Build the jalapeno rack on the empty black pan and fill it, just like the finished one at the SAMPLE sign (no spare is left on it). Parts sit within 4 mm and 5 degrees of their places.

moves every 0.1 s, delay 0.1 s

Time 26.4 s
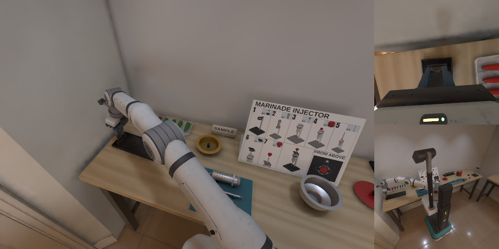C543 R410656402477597509536500593028e483587326 E516543

R501506500
R501506500
R500505500
R500505500
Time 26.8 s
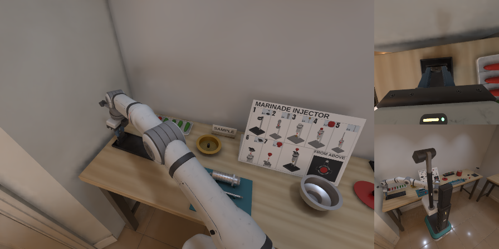C543 R411659402477597509537500593028e483587326 E516543

R500505500
R500505500
R500505500
R500505500
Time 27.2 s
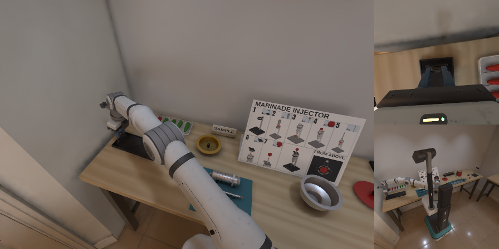C543 R411661402477597509537500593028e483588326 E516543

R500504500
R500503500
R500502500
hold
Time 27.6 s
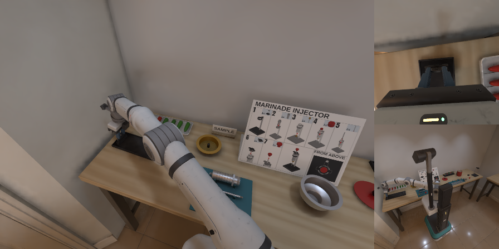C543 R411663402477597509537500593028e483589326 E516543

R500501500
hold
hold
R500501500500500500510
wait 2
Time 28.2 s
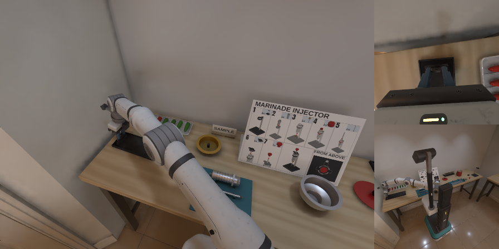C543 R411663402477597509537500593034e483589326 E516543

hold
hold
hold
hold
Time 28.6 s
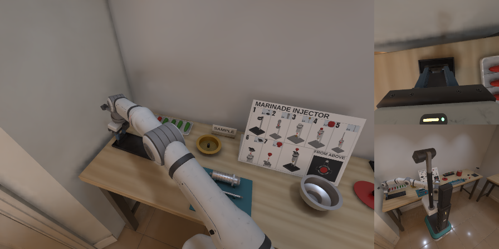C543 R411663402477597509537500593038e483589326 E516543

hold
hold
R501490500
R503480499
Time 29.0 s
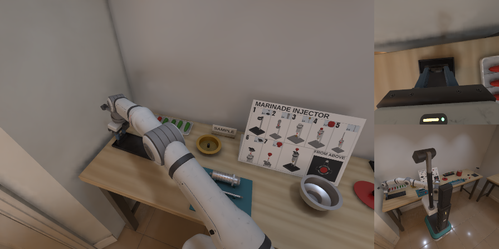C543 R411663402477597509537500593038e483588326 E516543

R515473495501503500500
R530473490501507500506
R541472486501510500500
R546474484501511500500
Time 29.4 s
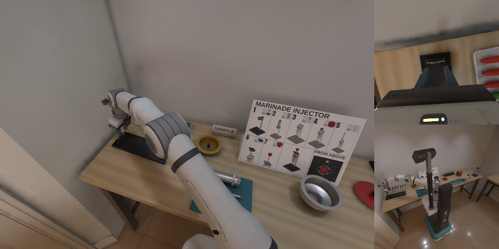C543 R419652399477597512543499590038e490567321 E516543

R548478483501511500500
R550482483501511499500
R551487482500511499500
R551491481500511499500
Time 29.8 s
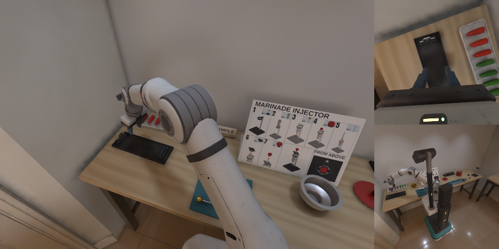C543 R440643392480596518557497582044e503547311 E516543

R552495481500512499500
R553498481500512499500
R553500480499511499500
R553500480499511499500
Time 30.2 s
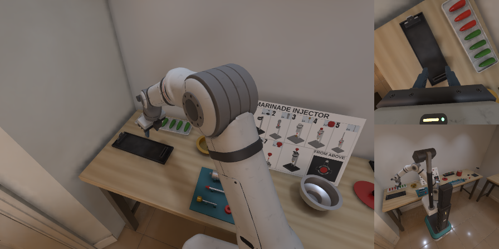C543 R466641383484596521572497569044e515535302 E516543

R553500481500512500500
R553500481500512500500
R553500480499511499500
R553500480499511499500
